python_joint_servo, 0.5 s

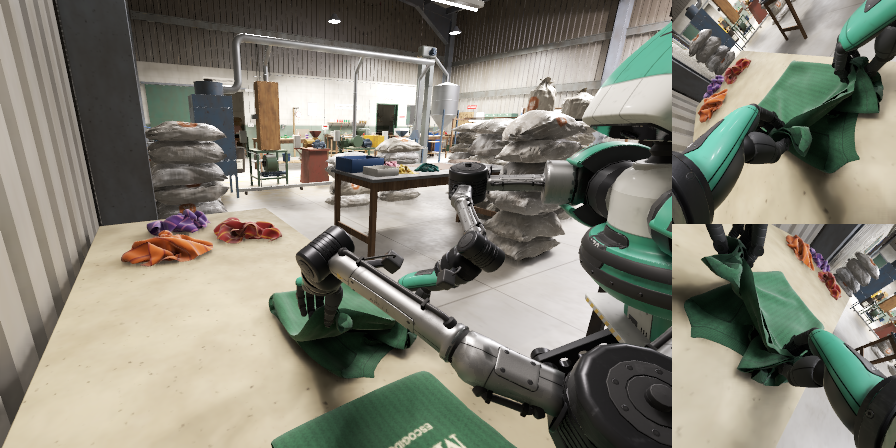R joints 96 10 -103 107 48 -99 120, 448 49 867, 7 -3 -100, 93 -37 8, 3, tips 18 53 121, 21 72 125, 4 70 125, -12 65 121, -28 69 109. L joints 67 46 -51 83 92 -70 -40, 585 177 913, 3 -6 -100, -42 91 -6, 1, tips 17 -53 121, 21 -71 124, 4 -67 125, -12 -66 121, -28 -68 109. Torso joints 226. Base. Camera 411 680 1268, 29 -91 -29, -95 -31 1
right.servo_j([1.674, 0.174, -1.791, 1.862, 0.835, -1.733, 2.095])
right.gripper.move(0.003)
right.move_thumb(0.018, 0.053, 0.121)
right.move_index(0.021, 0.072, 0.125)
right.move_middle(0.004, 0.070, 0.125)
right.move_ring(-0.012, 0.065, 0.121)
right.move_little(-0.028, 0.069, 0.109)
left.servo_j([1.172, 0.798, -0.887, 1.449, 1.599, -1.216, -0.694])
left.gripper.move(0.001)
left.move_thumb(0.017, -0.053, 0.121)
left.move_index(0.021, -0.071, 0.124)
left.move_middle(0.004, -0.067, 0.125)
left.move_ring(-0.012, -0.066, 0.121)
left.move_little(-0.028, -0.068, 0.109)
torso.move(0.226)
base.move(0.000, 0.000, 0.000)

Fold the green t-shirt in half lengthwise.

right.servo_j([1.641, 0.162, -1.827, 1.855, 0.802, -1.717, 2.126])
right.gripper.move(0.000)
right.move_thumb(0.020, 0.079, 0.104)
right.move_index(0.021, 0.054, 0.120)
right.move_middle(0.005, 0.061, 0.122)
right.move_ring(-0.013, 0.065, 0.121)
right.move_little(-0.028, 0.070, 0.109)
left.servo_j([1.142, 0.809, -0.890, 1.466, 1.596, -1.193, -0.699])
left.gripper.move(0.000)
left.move_thumb(0.020, -0.078, 0.104)
left.move_index(0.020, -0.054, 0.120)
left.move_middle(0.004, -0.057, 0.122)
torso.move(0.227)
